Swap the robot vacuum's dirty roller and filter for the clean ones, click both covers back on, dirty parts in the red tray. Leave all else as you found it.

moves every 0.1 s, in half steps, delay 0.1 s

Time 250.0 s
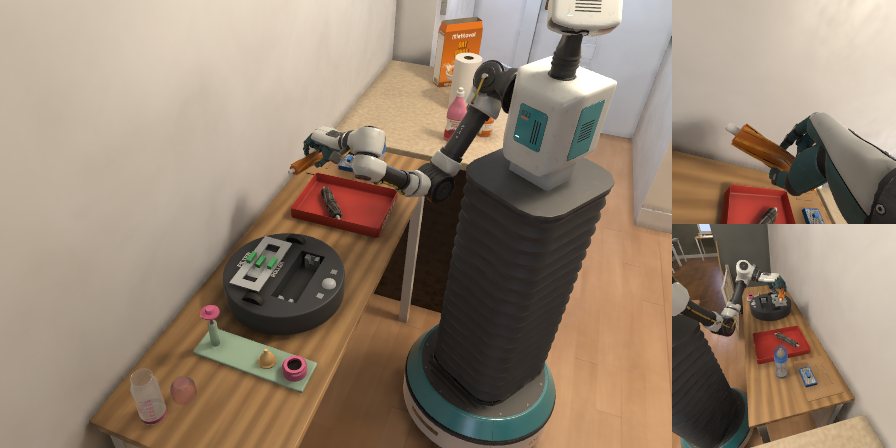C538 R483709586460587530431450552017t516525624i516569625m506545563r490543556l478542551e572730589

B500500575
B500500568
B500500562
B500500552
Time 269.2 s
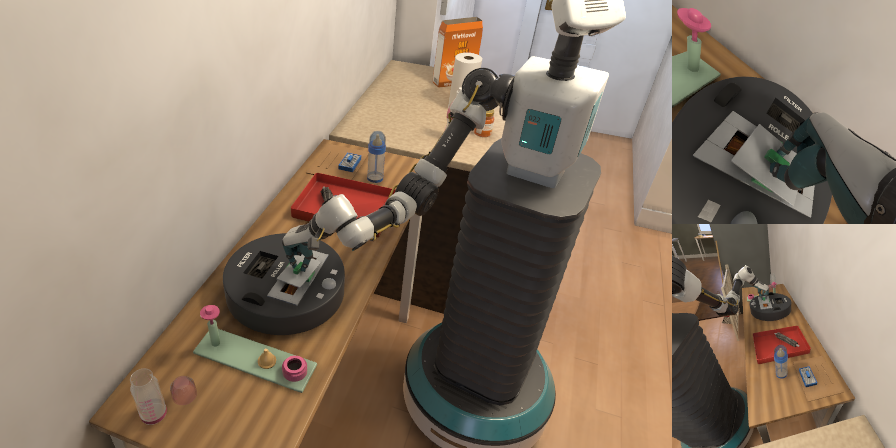C538 R476749525500600500407500538003t518532625i516556627m507545563r490543556l478542551e557721568

Rt500510497i501490497
R501498502t500503499i500496499
Rt500499500i500501500
Rt500497500i500503500
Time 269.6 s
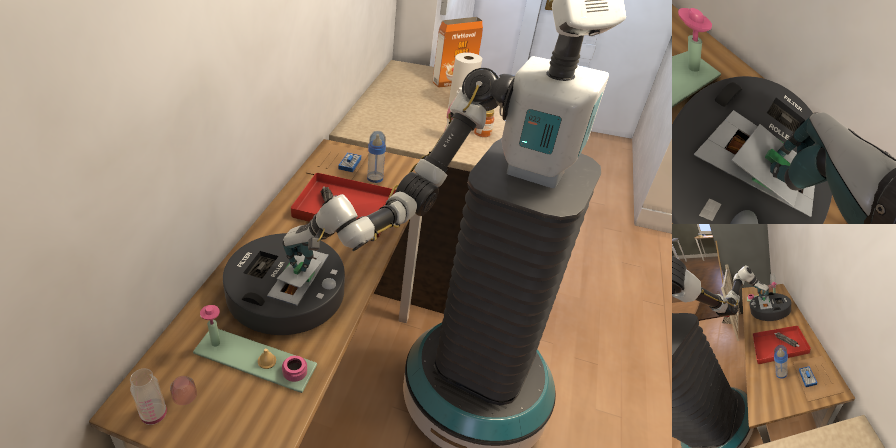C538 R475749525500600500407500538004t517531625i516556627m507545563r490543556l478542551e557721568

R503492501t501495500i500505500
R503476501t499493499i499512498m500499505r500498504l501498502
R497460502t499496499i499510498m500499504r500499503l500499503
R475462512501500502500t498502500i499505499m500499508r500498507l501498506
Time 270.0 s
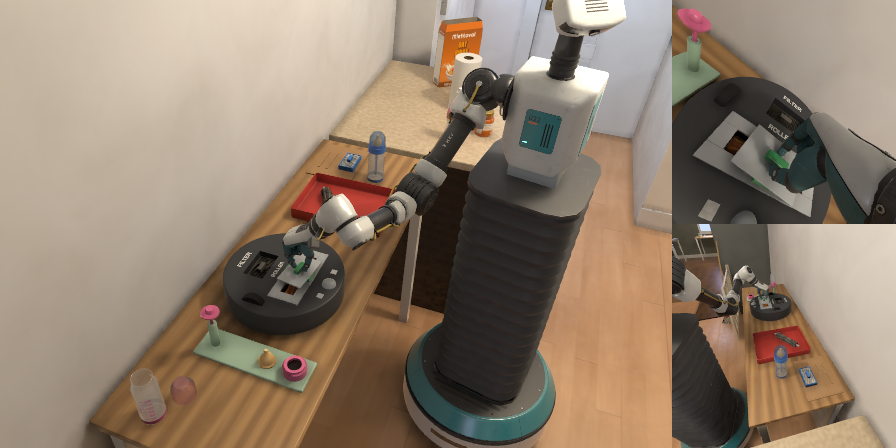C538 R475746525500600500407500538014t517525624i516564626m507544565r490542558l478541552e556720568

R450478522502500503500i499500500l500499503
R430494531503500505500m500501504r500500504l501498503
R421500534501500506500i500498500m500500502r500500502l501499503
R417504536502500508500m500500502r500500502
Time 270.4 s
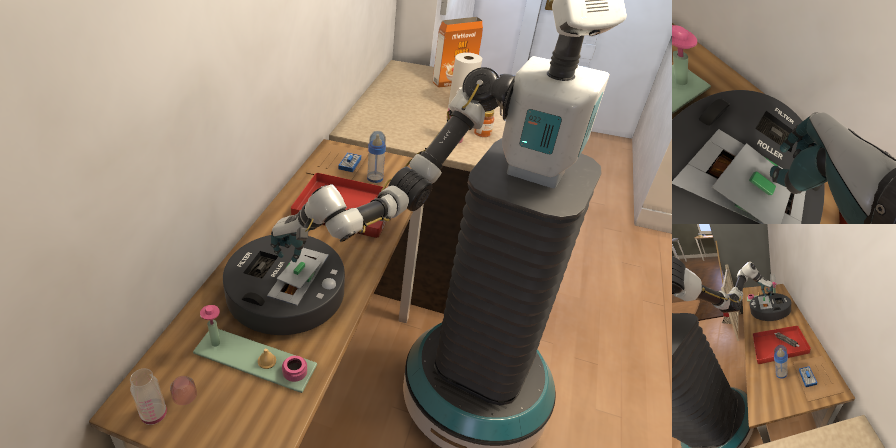C538 R464743530498600501407497538012t516528625i515566625m507544571r490541564l479539557e549715569

R425508534502500508500l500500502
R447520524m499500502r500500502
R473530513
R493522504
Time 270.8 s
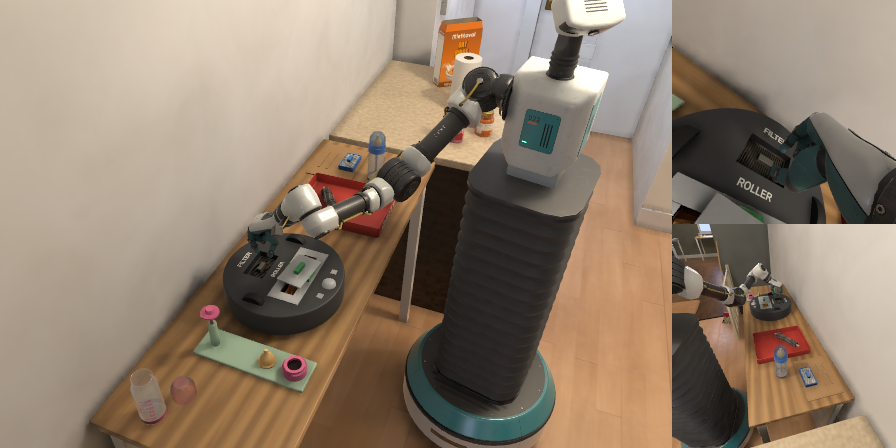C538 R450747536495600503408494538011t516528625i515565625m506543574r490541566l479539559e544709569

R501506502
hold
hold
R503510501
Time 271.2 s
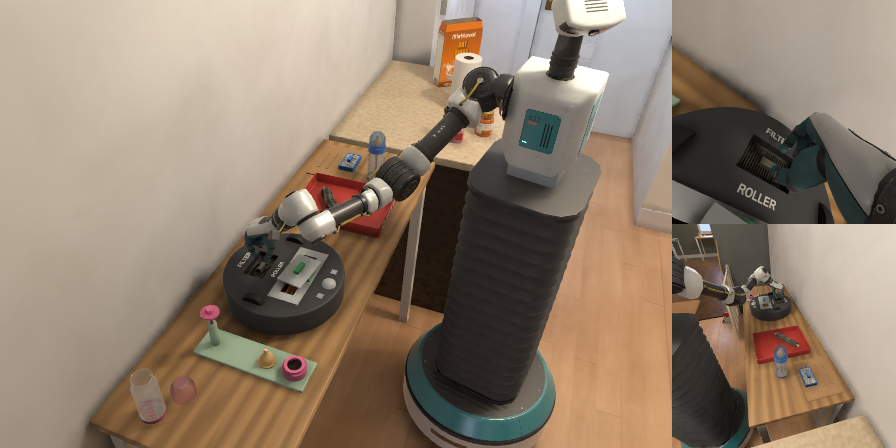C538 R449749536494600502408493538011t516528625i515565625m506543574r490541566l478539559e544709569

R503522501
R504530502
R504530502
R504528502
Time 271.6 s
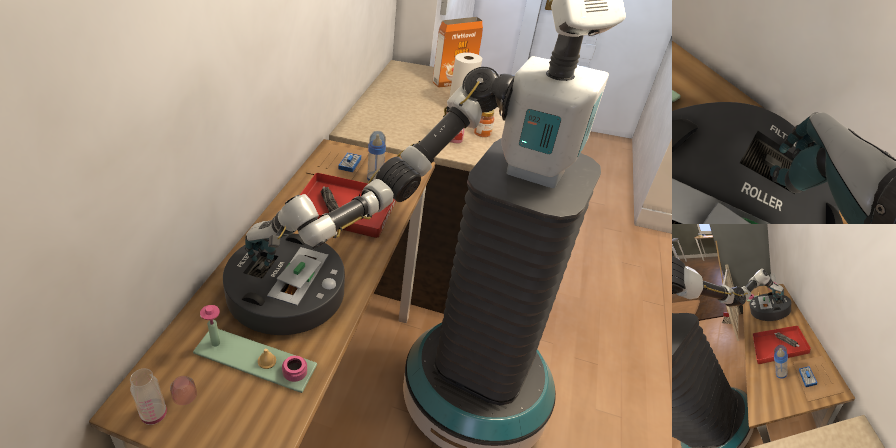C538 R449755536494600503408494538011t516528625i515565625m506543574r490541566l478539559e544710569

R503522501
hold
R504502500
Rt499499500
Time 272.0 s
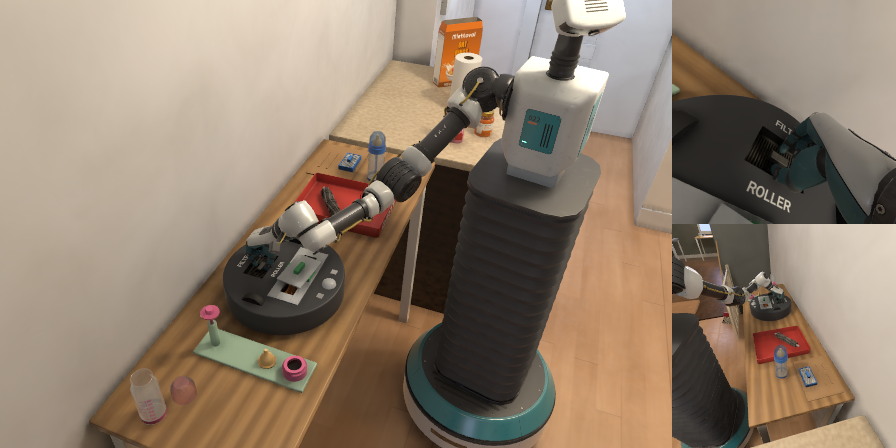C538 R449758536494600502408494538009t515530624i515565625m506543574r490541566l478539559e544710569

hold
Rt499498500
Rt500504500i501496500
Ri500496500
Ri500495500
Rt500504500i500495500
Rt500504500i500495500
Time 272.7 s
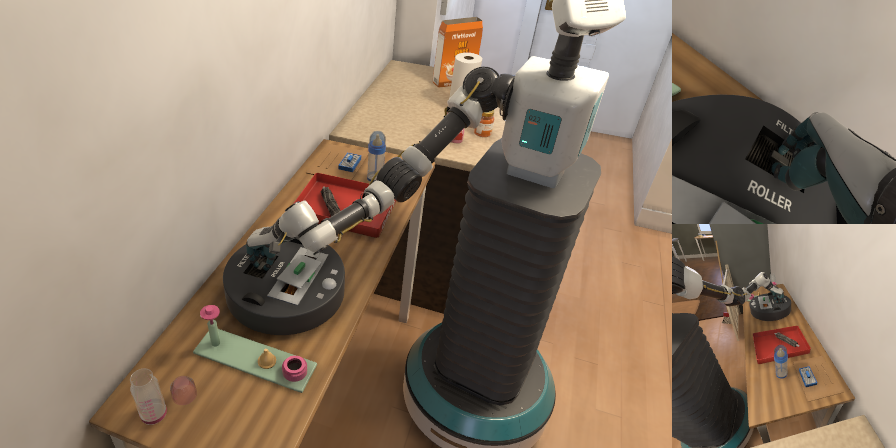C538 R449758536494600502408494538004t515533624i515561625m506543574r490541566l478539559e544710569

Rt500504500i501495500
Rt500501499i500498499
Rt501512496i502487495m500500499r500500498l500501499
Rt502523490i504477489m501500497r500500497l501500498
Rt504530486i506471485l501501497
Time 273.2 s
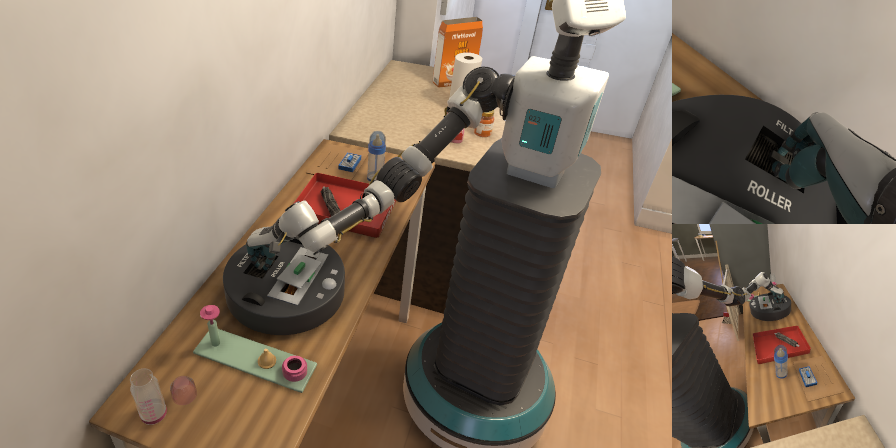C538 R449759536494600502408494538000t515535624i516558625m506543574r490541565l478539559e544710569

R504490502m500500497r500500497
R503480501m500500497r500500497l501501497
R503466501t503528487m500500497r500500497
R503454501m500500497r500500497l500500498
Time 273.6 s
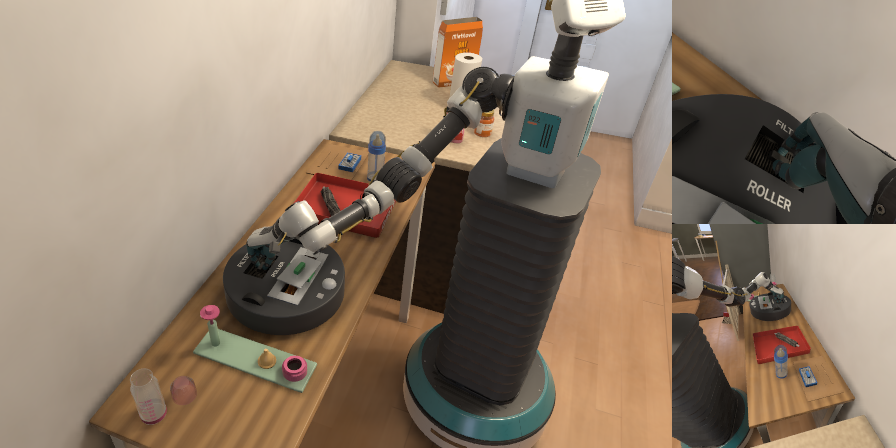C538 R449758536494600503408494538000t515536624i516557625m506543570r490541562l479540555e544710569

R504444502m500500497r500500497l500500498
R504434502
R503442501m500500497r500501497l500501498
hold
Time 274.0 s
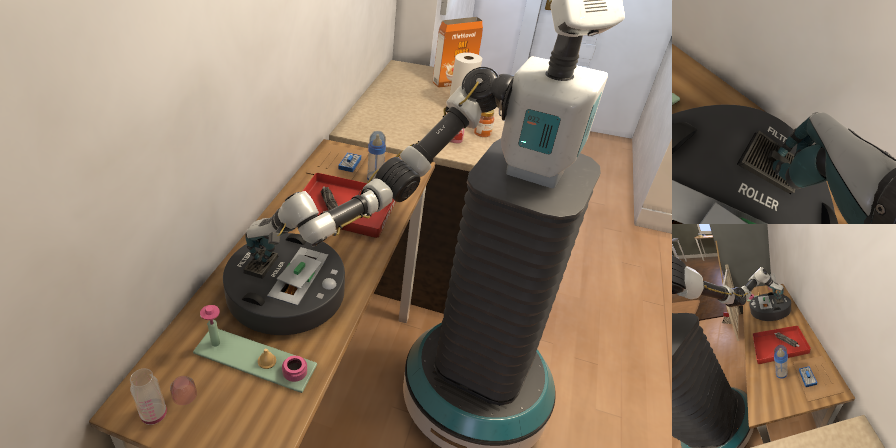C538 R449747536494600502408493538000t515536624i516557625m507544567r490540559l479540553e543709570

hold
R503504501m500501498r499501499l500501499
hold
R504494500501498502500t504526489i505475488m500501498r500501499
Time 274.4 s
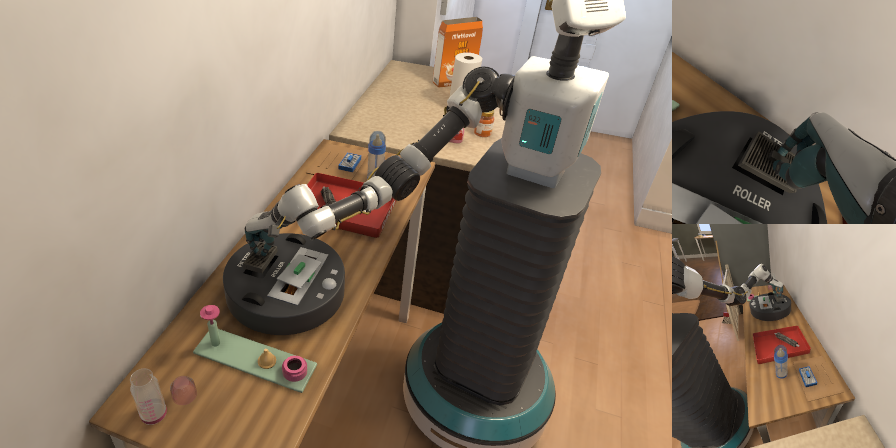C538 R449746536494600502408493538000t515536624i516557625m507544564r490542557l478542551e543709570

R513472499499488505500t503521492i504479491r500501499
R521450497498478508500t502518494i503482493
R530440496496470509500t502515495i503485494
R538438494495464512500t502514495i502486495
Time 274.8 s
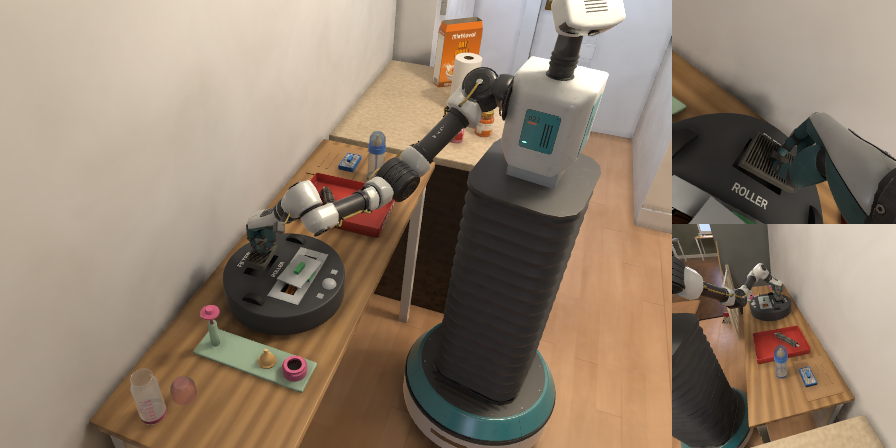C538 R451740535490599501405490528000t515536624i516557625m507545563r490543556l478542551e545715575

R546446492495464512500t502512496i502488496
R551454489495464512500t502511496
R556466486495464512500i502489496
R563474485495464512500t502510497
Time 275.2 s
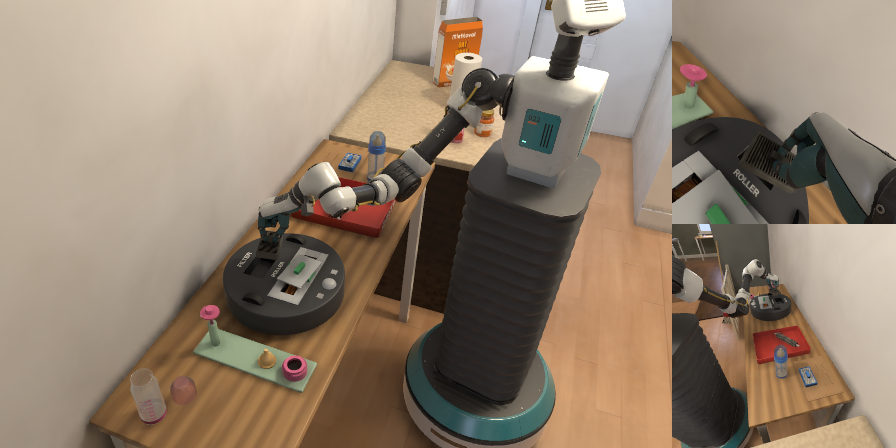C538 R460730533482598494402482504001t515536624i516558625m507545562r490543556l478542551e548722586

R571484482495464512500i502490496
R575490482495464512500
R580496482495462512500t501510497i501491497
R580496482495462512500
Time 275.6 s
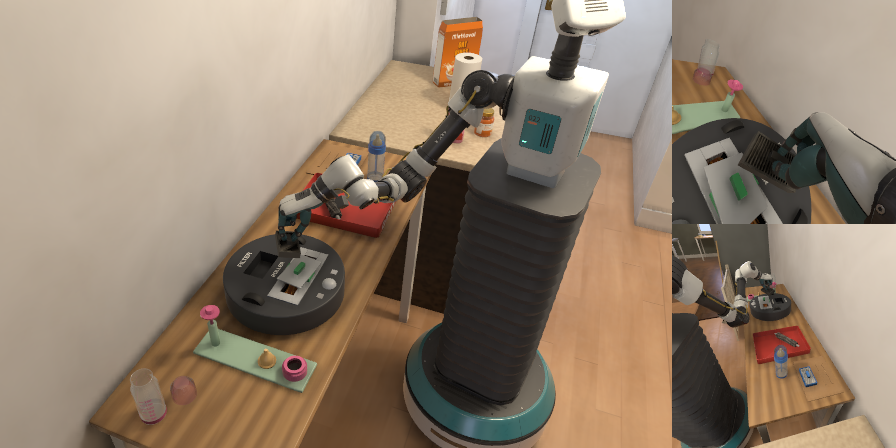C538 R474728529476596486406473480001t515535624i516557625m507545562r490543556l478542551e555729596

R579498480495464512500
R576498479495464512500
R578498478495464512500
R577496481495464512500
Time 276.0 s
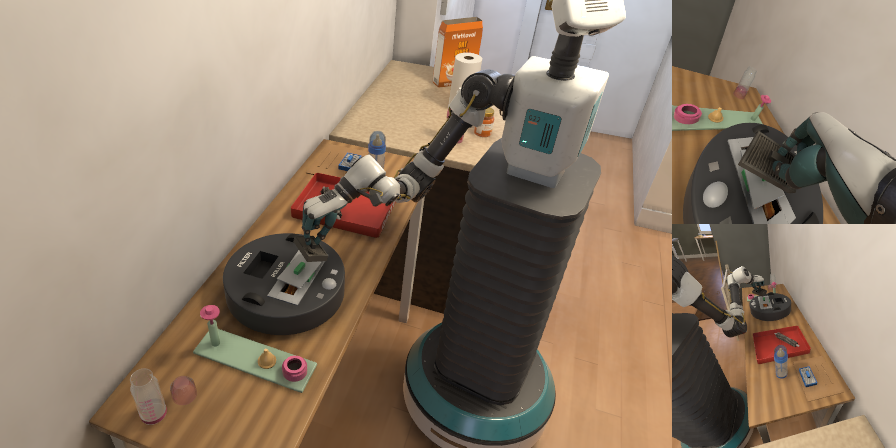C538 R489728525472593477417464457001t515535624i516558625m507545562r490543556l478542551e564735603

R579498480495464512500
R576498479495464512500
R578498478495462512500
R574498480495464512500
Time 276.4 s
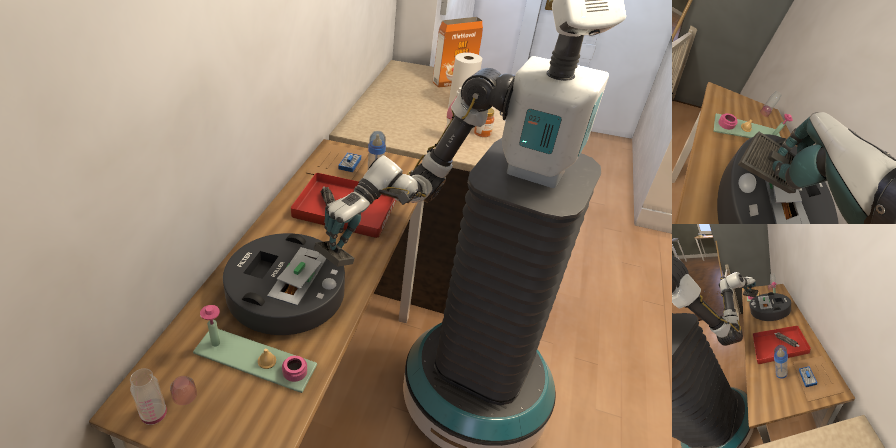C538 R505728520471590467434456439001t515535624i516558625m507545562r490543556l478542551e573739608

R571498480497466511500
R562498483496470509500
R540496489499482505500
R516498495
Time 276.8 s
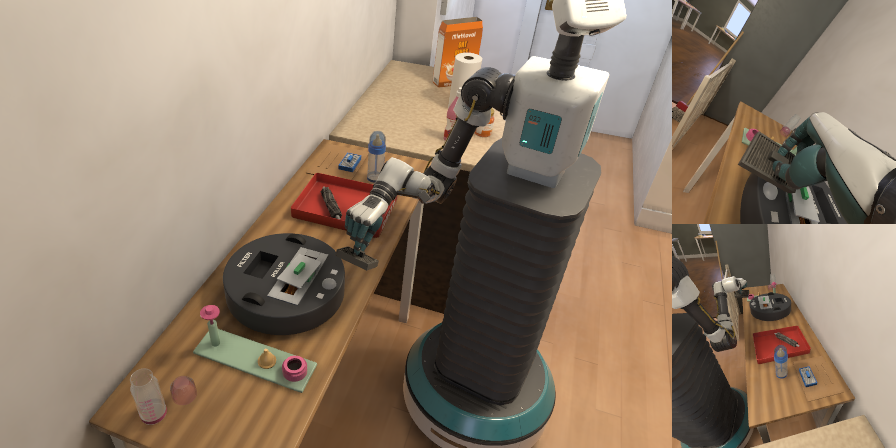C538 R518728517473587458452450428001t515535624i516558625m507545562r490543556l478542551e581741610

R502498496500498500500
hold
hold
B500500498
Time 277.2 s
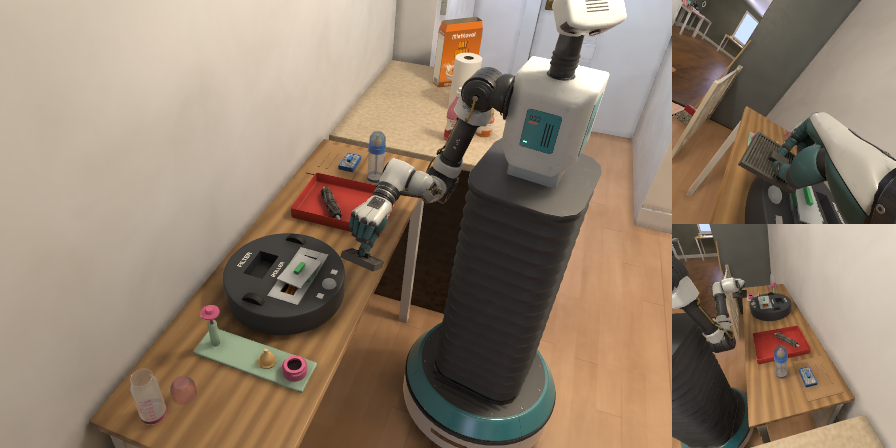C538 R519728516473587458454450427001t515535624i516558625m507545562r490543556l478542551e581741610

B500500491
B500500481
B500500470
B500500460
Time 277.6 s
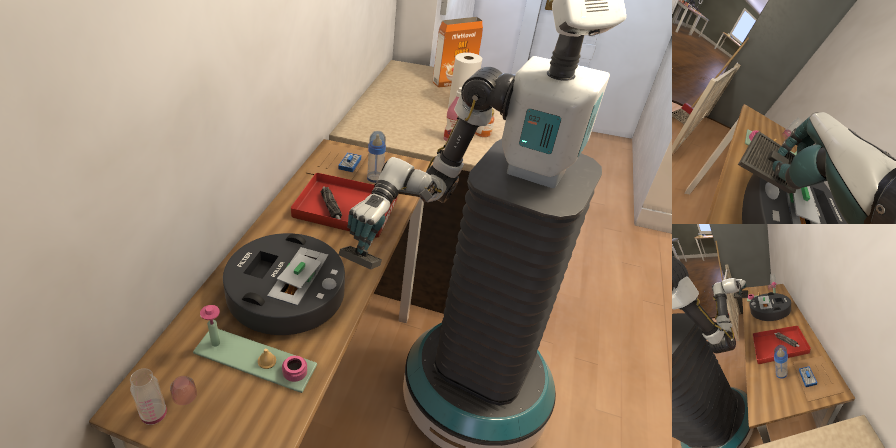C538 R516728521472587459451450429001t515535624i516558625m507545562r490543556l478542551e582741613

B500500451
B500500442
B500500435
B500500430
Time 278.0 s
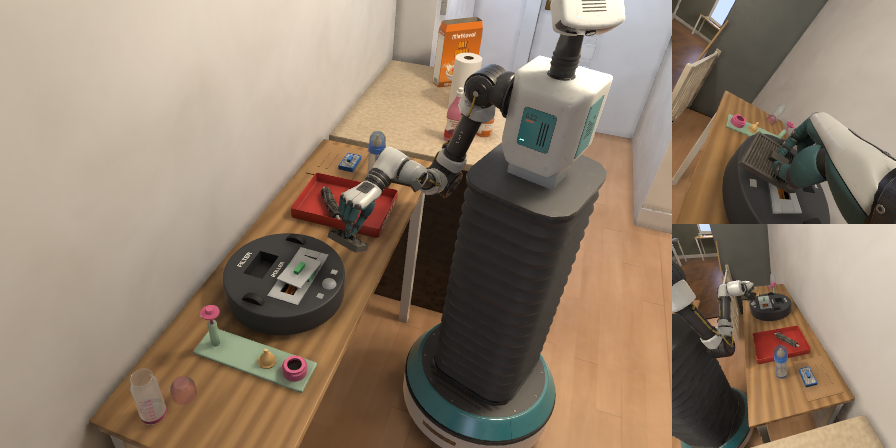C538 R508728540466587464441450437001t515535624i516558625m507545562r490543556l478542551e588741622

B500500424
B500500421
B500500420
R502496499 B500500417
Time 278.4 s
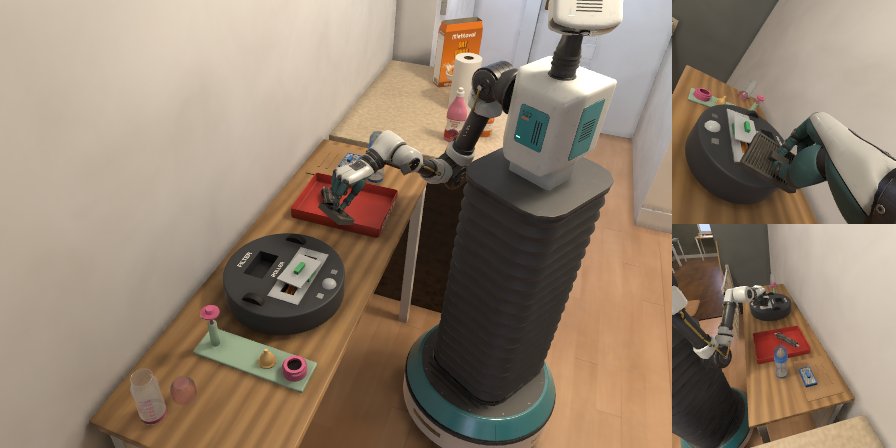C538 R502728571459587472428450452001t515535624i516558625m507545562r490543556l478542551e598741633

B500500417
B500500419
B500500423
B500500427
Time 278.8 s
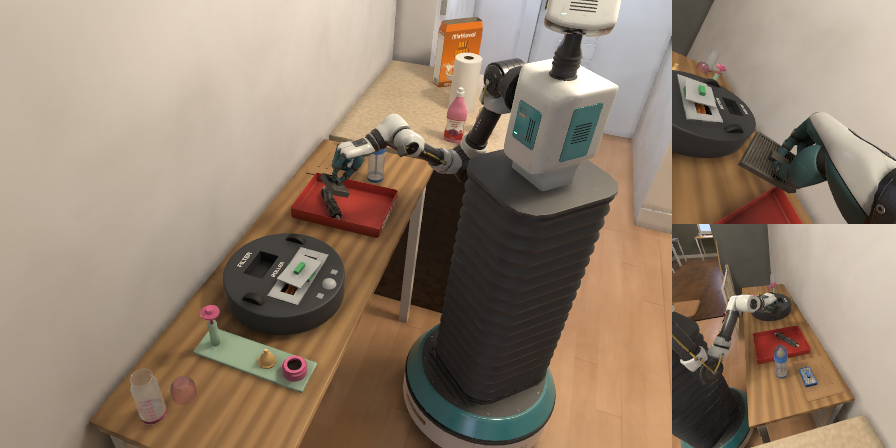C538 R503728605453587483419450470001t515535624i516558625m507545562r490543556l478542551e611741642

R501498497 B500500433
B500500441
B500500448
B500500456
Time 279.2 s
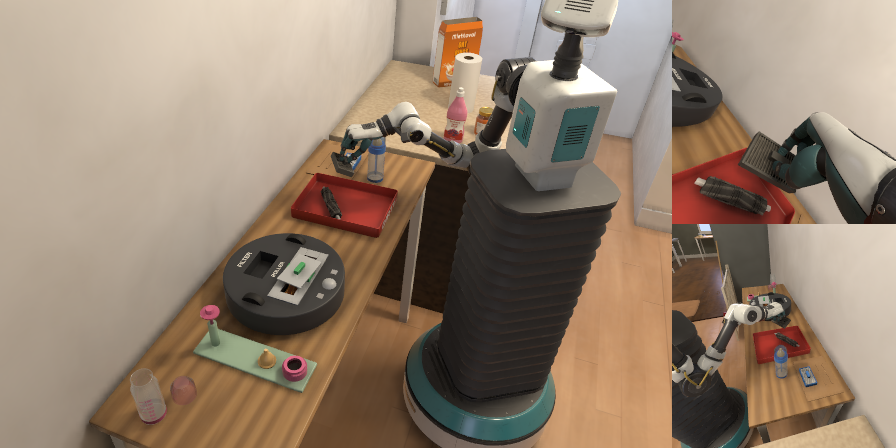C538 R510728630451587492414450486001t515535624i516558625m507545562r490543556l478542551e622741646

B500500466
B500500476
B500500487
hold
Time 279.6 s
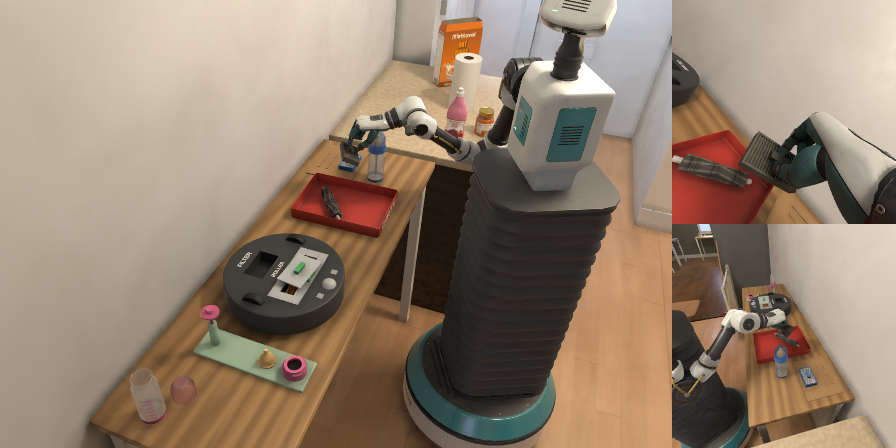C538 R515728642450587497414450494001t515535624i516558625m507545562r490543556l478542551e627741648

hold
hold
hold
R504512486503490494500
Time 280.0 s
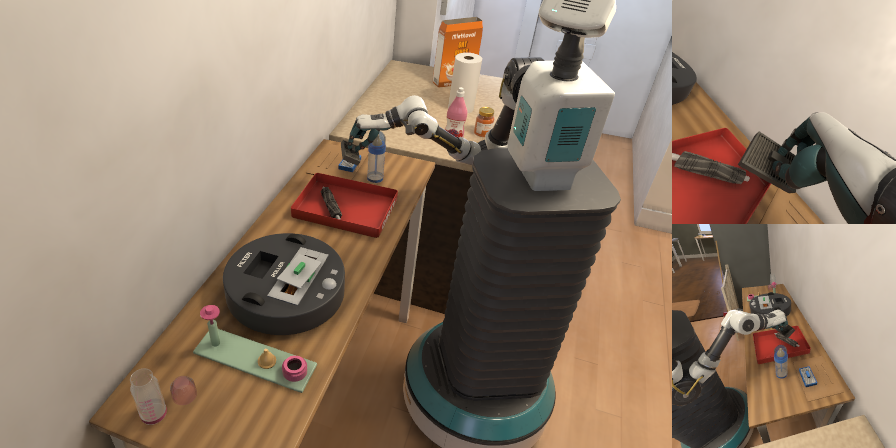C538 R515728642450587497414450494001t515535624i516558625m507545562r490543556l478542551e627741648

R507526475505478485500
R506534471508472482500
R506536471508472482500
R508536470508470482500
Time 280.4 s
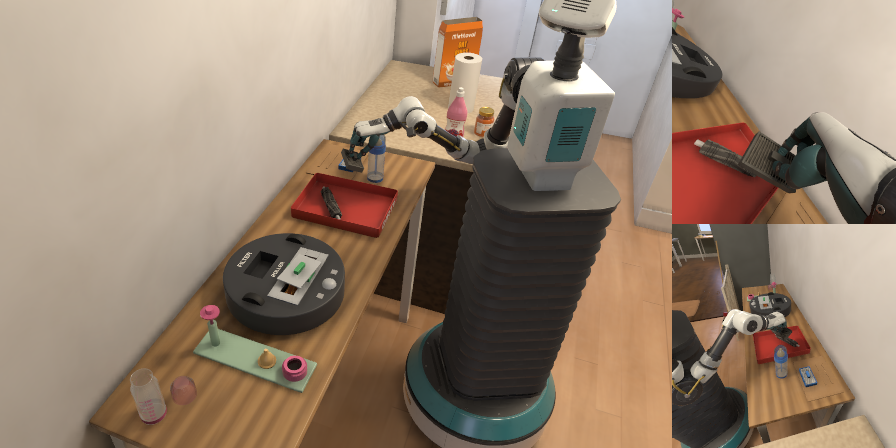C538 R516735638461592494411461478001t515535624i516558625m507545562r490543556l478542551e625740649

R509536467508470482500
R507536468508470482500
R507536468507472480500
R507536468507472480500
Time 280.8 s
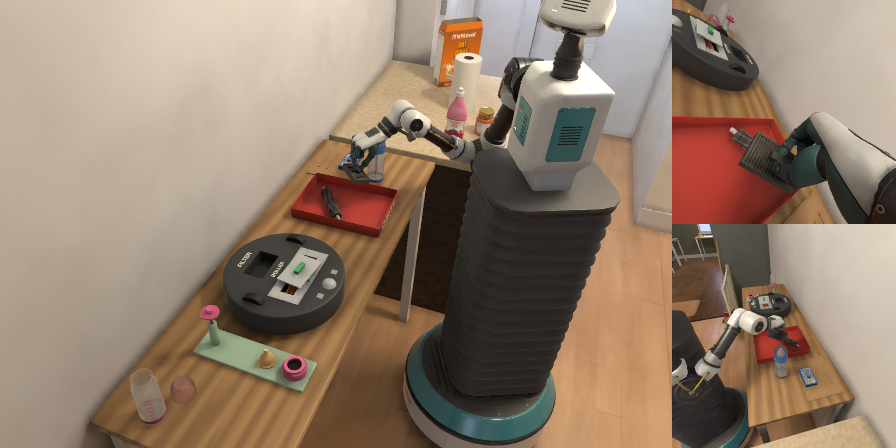C538 R519743632475597492413474457001t515535624i516558625m507545562r490543556l478542551e621740647

R507538468507472480500
R505538469508472482500
R506538471508472482500
R507544475505478485500
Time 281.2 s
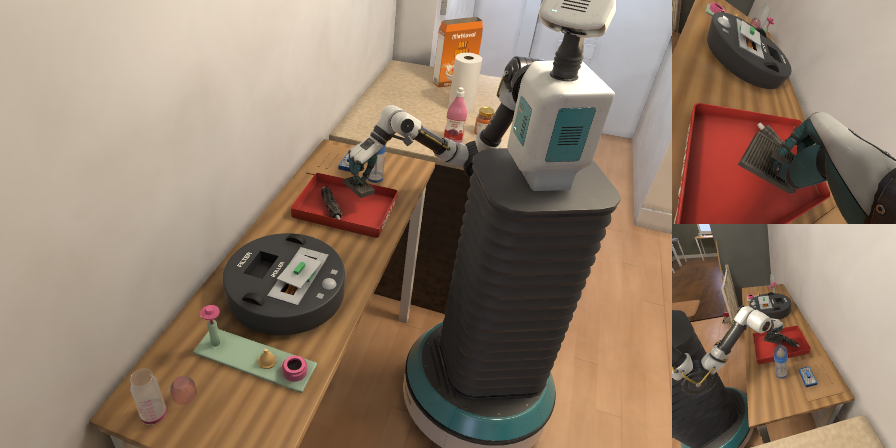C538 R520752626490599494421489440001t515535624i516558625m507545562r490543556l478542551e614740642

R505550481504484491500
R506556490
R504554495
R502546499
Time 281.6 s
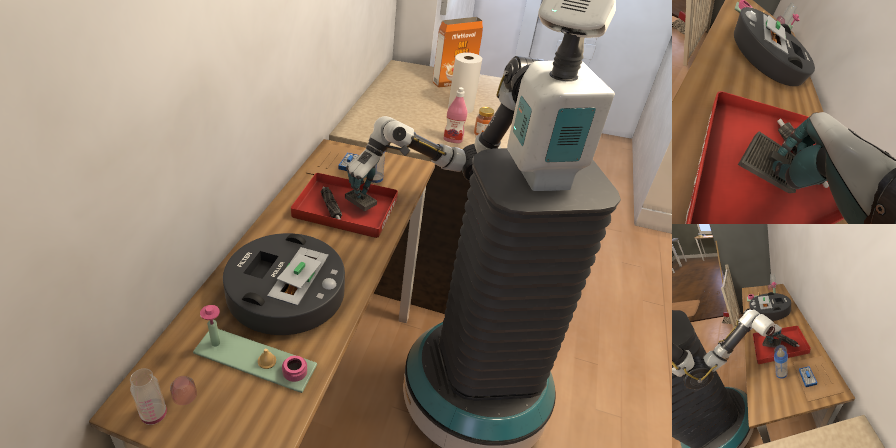C538 R521763624495600495425493434001t515535624i516558625m507545562r490543556l478542551e616741639

R499532498
R501516497
hold
hold
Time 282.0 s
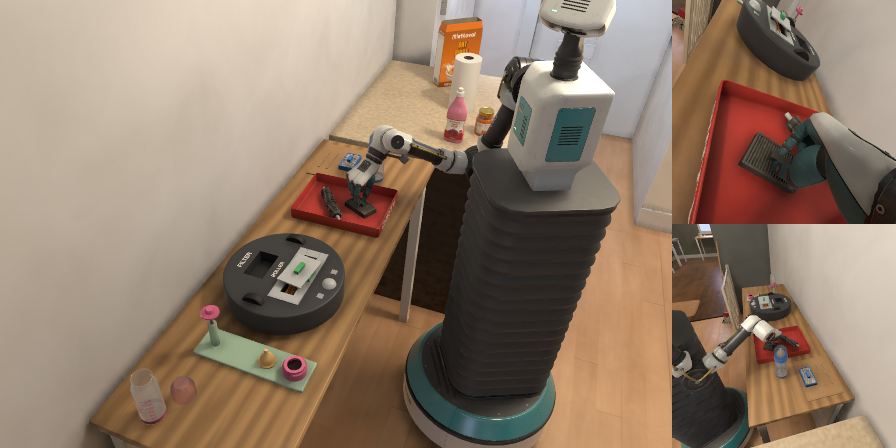C538 R521768624494600495425493434001t515536624i516558625m507545562r490543556l478542551e617741638

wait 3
R500500500
Rt503509497
hold
hold
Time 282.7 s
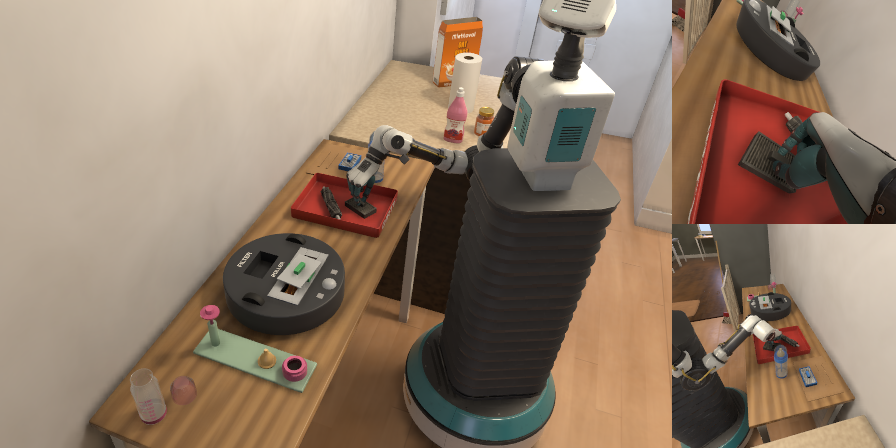C538 R521768624494600495425493434001t515536624i516559626m507545562r490543556l478542551e617741638

Rt501505499i501495499
R501502497t499500500i500499500
R501500497t500498500i500502500
R501496497t500495500i500504500
R499474498t500489500i499511499m500500502r500499502l500499501
R500448500t500477500i499520499m500497504r500497503l501497503
R499422503500498500500t500483500i499516500m500500506r500498506l500499504
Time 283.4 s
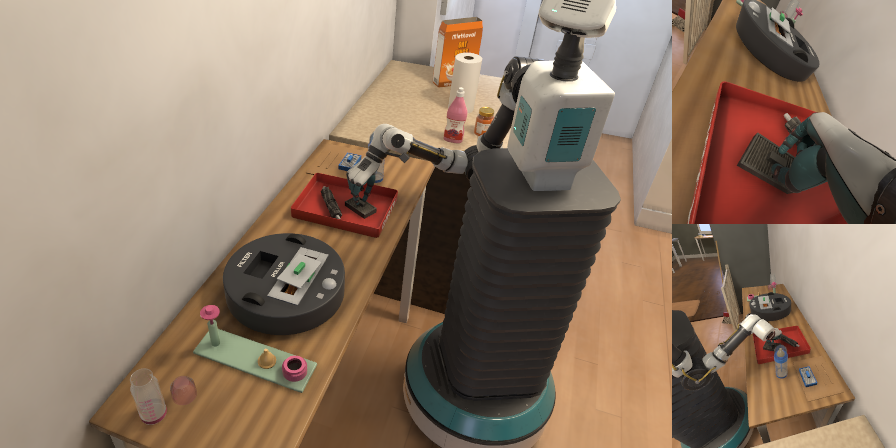C538 R521763624494600495425493434018t515524624i515570625m507544564r490541558l478541552e615741639

R497410506498494501500t500491500i500509500m500500506r500499504l500499503
R494398513497492502500m500500506r500500503l500501504
R493394520497490502500m500500505r500500502l501499504
R490398531495486503500m500500504r500500502l501499504
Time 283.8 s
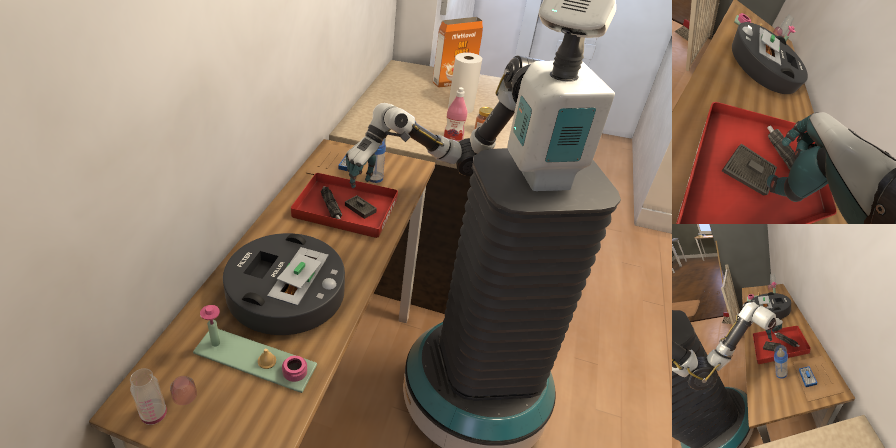C538 R520744627493600494428491431031t515515624i515579625m507543572r490540562l478540557e608737648

R485408541496486505500r500500502
R476428562496486505500r500500502
R470450580495484503500r500500502
R468472592493486504500r500500502
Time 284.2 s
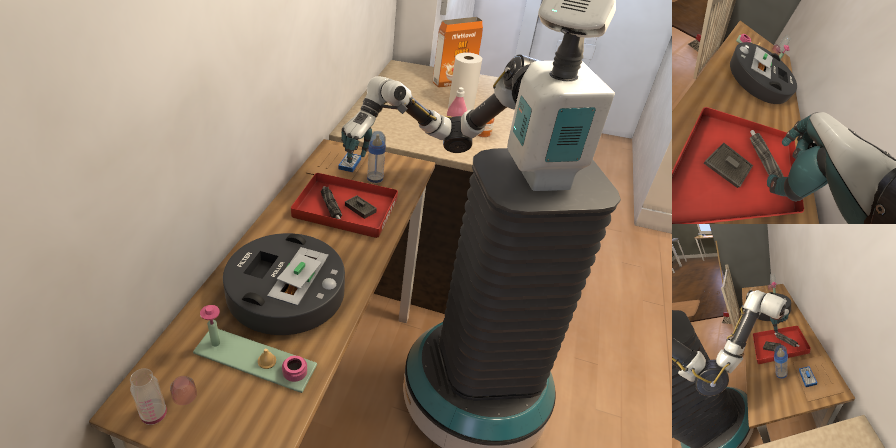C538 R515729639492599490437487424031t515515624i515579625m507544574r490540565l479539559e601724669

R470486596494488506500
R477496601499488505500
R487496602502488503500
R501498601505488504500
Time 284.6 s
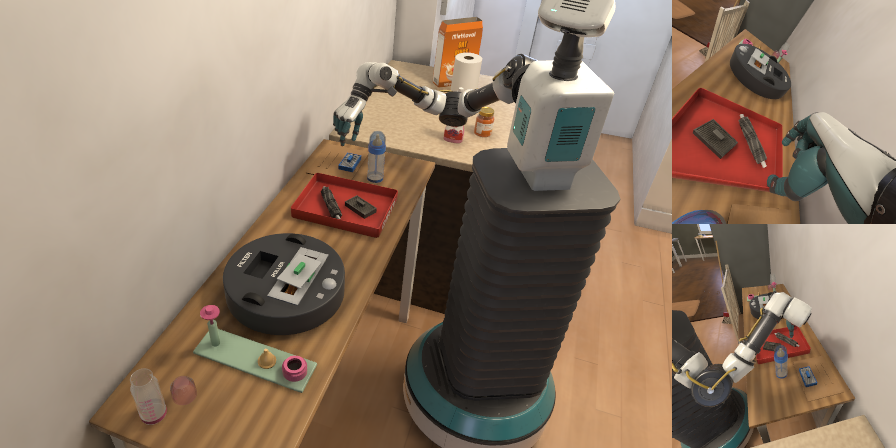C538 R510728659490599487444484419031t515515624i515579625m507544574r490540566l479539559e601712684

R511500600508488507500
R519512597510488506500
R521528592512486505500
R519554577513486506500
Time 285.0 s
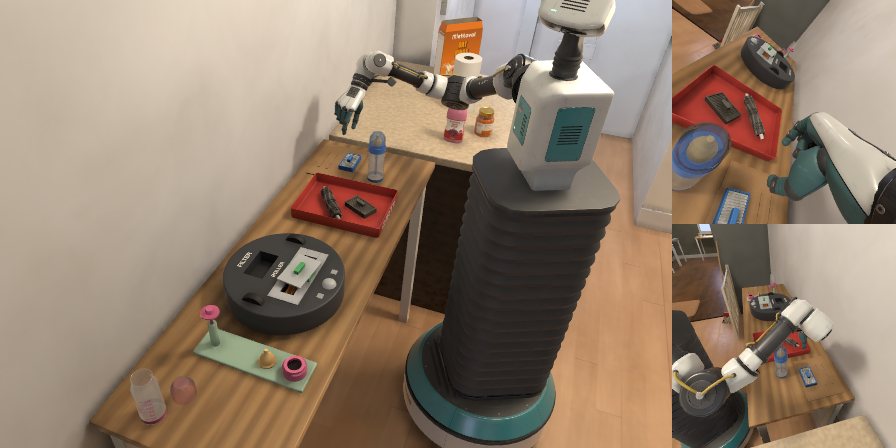C538 R513731680487599492452487413031t515515624i515579625m507544574r490540566l479539559e604703693

R514576556513486506500
R511590535512488505500
R508594521512490505500
R508582514509492504500
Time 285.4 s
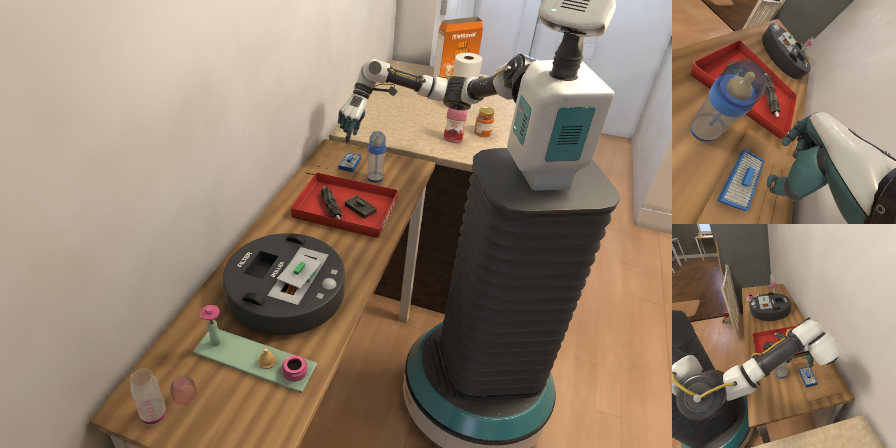C538 R514748690483599499460492409031t515515624i515579625m507544574r490540566l479539559e605707690

R506564510506492503500
R503534505
R502510499503498501500
hold
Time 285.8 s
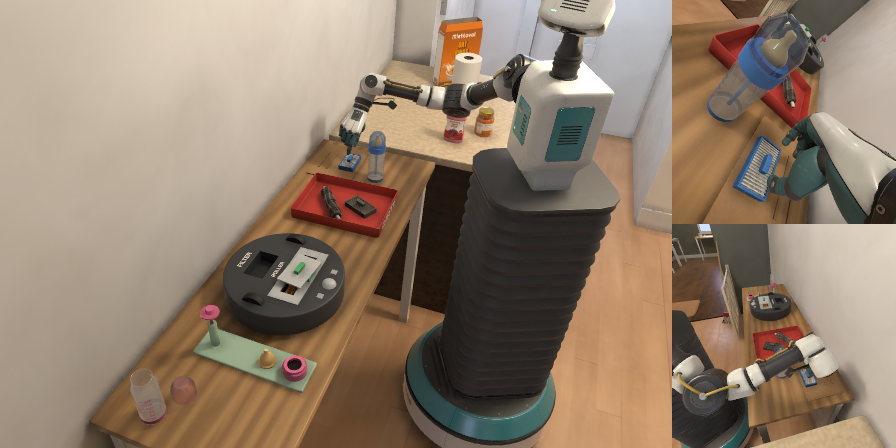C538 R515758691482598501464494407031t515515624i515579625m507544574r490540566l479539559e604710688

hold
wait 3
R502494499
hold
hold
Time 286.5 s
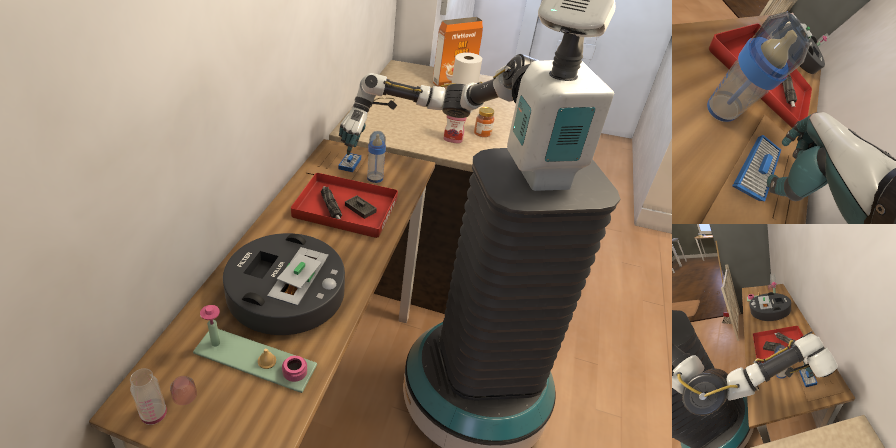C538 R515757691482598501464495407031t515515624i515579625m507544574r490540566l479539559e604710688

hold
R498516497
R496536498502500499500
R496548498
R495544499504500500500
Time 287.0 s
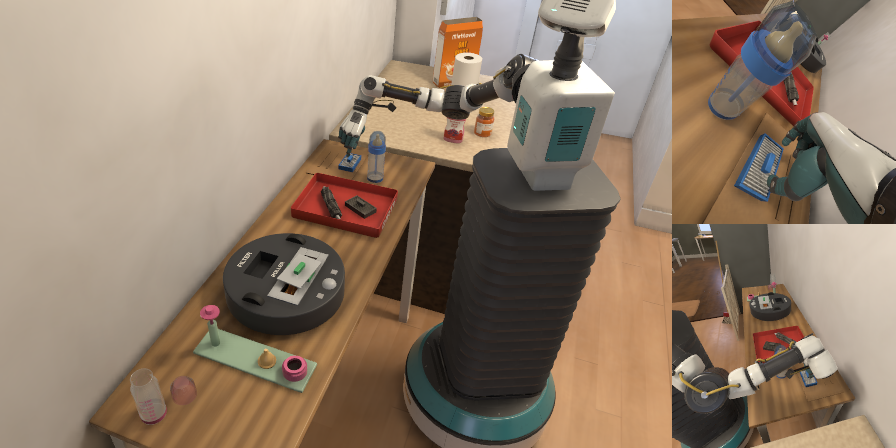C538 R514762691483598502464495407031t515515624i515579625m507544574r490540566l479539559e602712685

R496528498
R501508497
R503500498500500500500
hold
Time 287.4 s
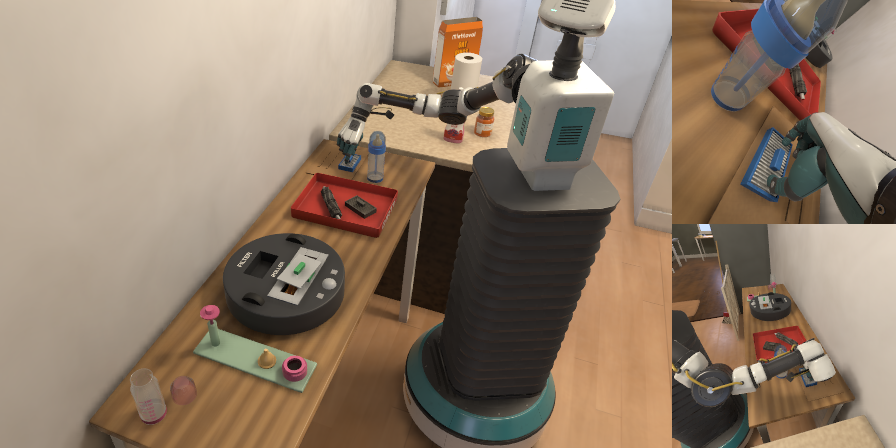C538 R514767692482598504464497407031t515515624i515579625m507544574r490540566l479539559e601713683

hold
Rt500505500i500495500
R503500498
hold
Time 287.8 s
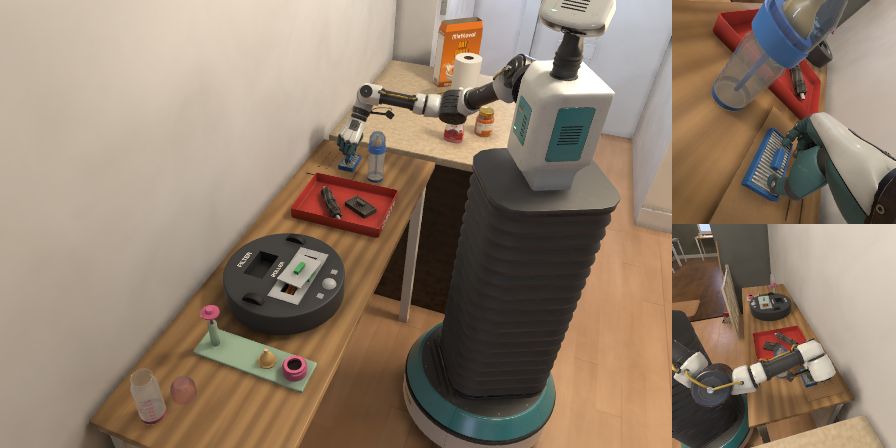C538 R514767692483598504464497407027t514517624i515575625m507544574r490540566l479539559e600713683

Rt501504500i500496500
Rt501504500i500496500
Ri500496500
Rt501504500i500496500
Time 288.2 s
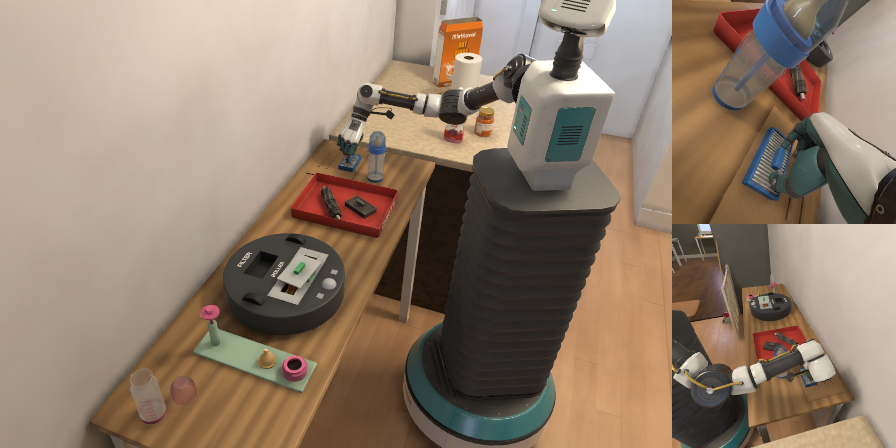C538 R514767692483598504464497407022t514520624i515571625m507544574r490540566l479539559e601713683

Rt501504500i500496500
Rt501504500i500501500
Rt501504500i500501500
Rt501504500
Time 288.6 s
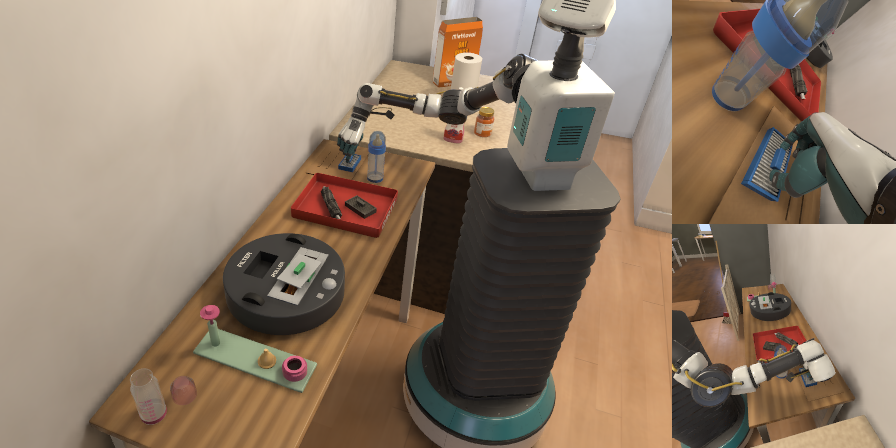C538 R514767692483598504464497407019t515523624i515571625m507544574r490540566l479539559e601713683

Rt501504500
Rt501502500
Rt501504499i501494499r500500499
Rt501510498i501489498m500500497r500500497l500500498
Rt502514496i502485496l501500497
R502488496m500500497r500500497
R502466499t501514497m500500497r500500497l501501497
R498448501497506502500t501511498i501489498m500500497r500500497
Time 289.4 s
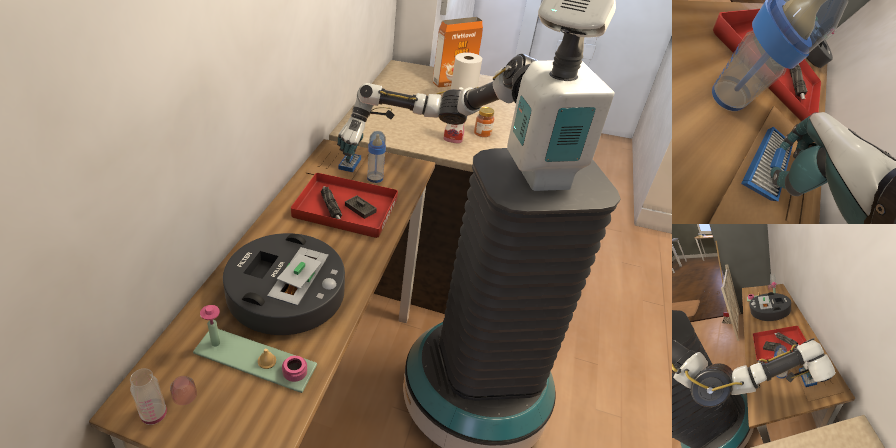C538 R514766692483598503464497407015t515526624i516568625m507544571r490540563l479539557e601713684

R496442505492518502500t500507499i500494499m500500497r500500497l500500498
R493446504489528504500t501505499i500495499m500500497r500500497l500500498
R492446507486532504500m500500497r500501498
R491448505484534505500l500501499
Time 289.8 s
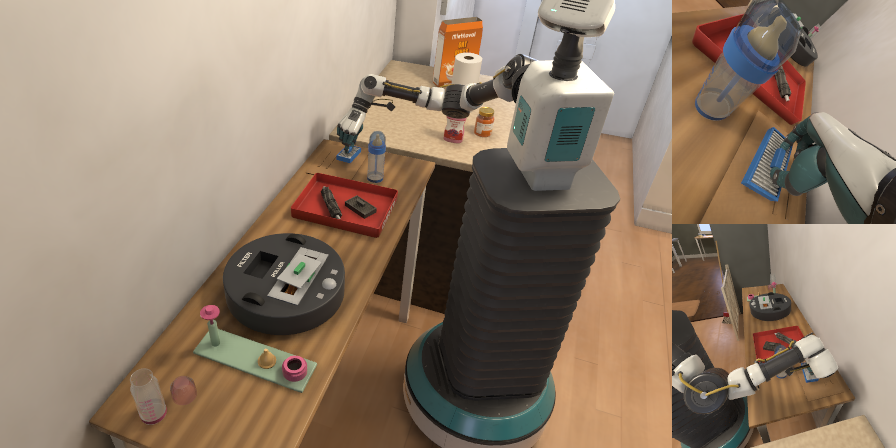C538 R512756693481598500451491413016t515526624i515569625m507544567r490540559l479540554e606709690

R491448505484534505500t500506499r500502499l500501499
R491450505487534505500
R490450506487532505500
R490450506487532505500
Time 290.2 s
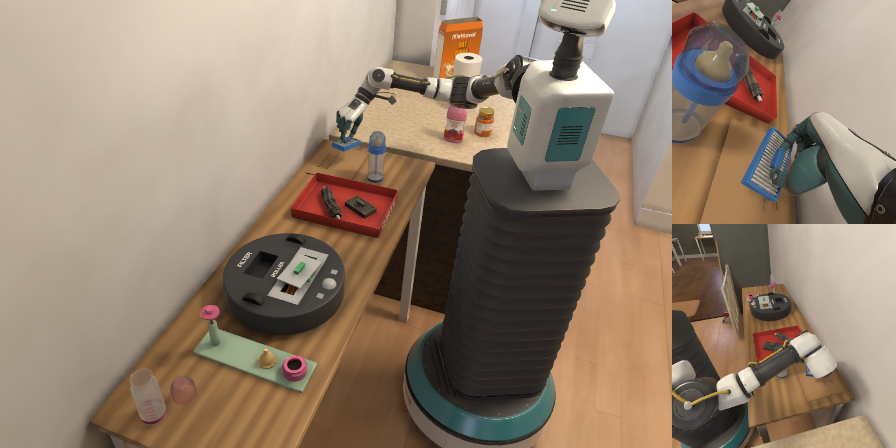C538 R510746694478597495433481428016t515525624i515568625m507544565r490542558l479541553e613703696

R491448505484534505500
R492448507484534505500
R492448507487534505500
R490450506487534505500
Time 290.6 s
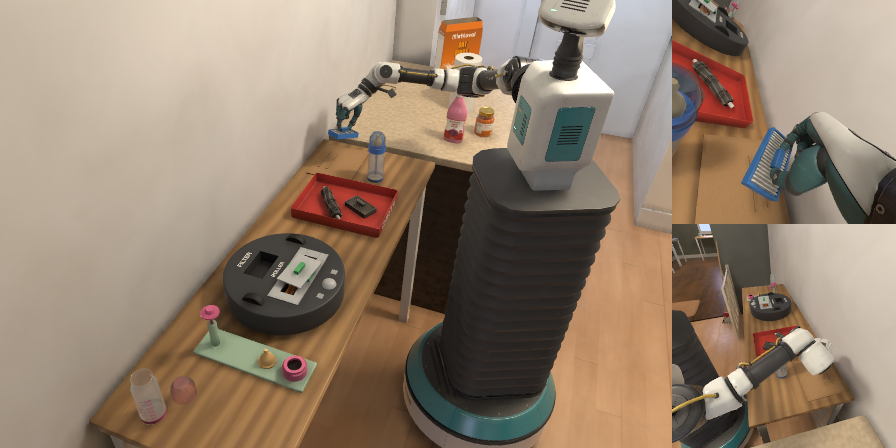C538 R507736695473596491419472448016t515525624i515568625m507544565r490542558l479541553e619695702

R490452503487532505500
R492460502489524504500
R496478500494512501500
R499492498
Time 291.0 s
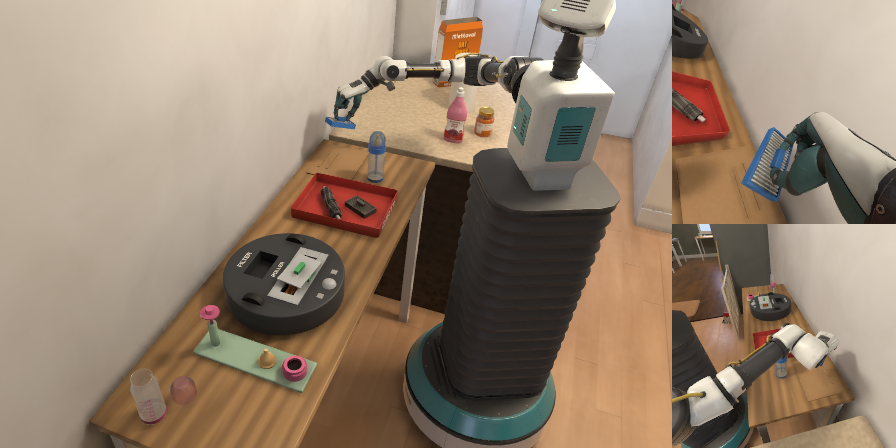C538 R505728696468594489412466467016t515525624i515568625m507544565r490542558l479541553e622689705

hold
hold
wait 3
R501498497
hold
